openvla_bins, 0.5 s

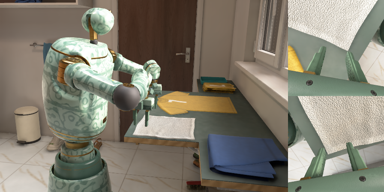R -14 125 1227, -2 97 26, 96 9 -27, 43. L 37 56 1465, -2 97 26, -100 -3 3, 41. Base. Camera 1289, 1 -97 -26

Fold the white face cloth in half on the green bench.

127 145 127 128 104 121 93 126 149 123 127 151 133 96 128 128 128
